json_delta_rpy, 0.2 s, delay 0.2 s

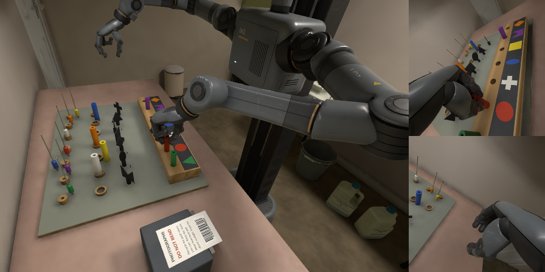R 558 -368 1021, 0 1 -100, 99 -10 0, 34, tips 16 21 123, 26 72 124, 6 73 125, -13 40 67. L 473 126 914, 5 -1 -100, -69 72 -4, 7, tips 17 -33 123, 24 -56 124, 6 -57 124, -14 -43 56. Base. Camera 621 606 1315, -40 -69 -60, -90 43 10

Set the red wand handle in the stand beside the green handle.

{"left": {"position": {"x": 0.0, "y": 0.0, "z": -0.8}, "grip": 0.00}}
